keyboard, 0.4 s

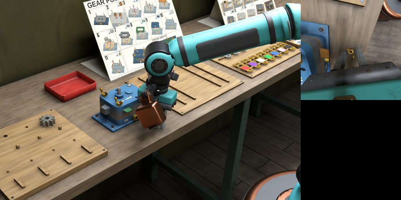R 40 776 1117, 0 100 0, 91 0 -41, 32. Camera 795, 2 53 85, 100 -3 0

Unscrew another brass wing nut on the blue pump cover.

> a20 r69 w1 e17
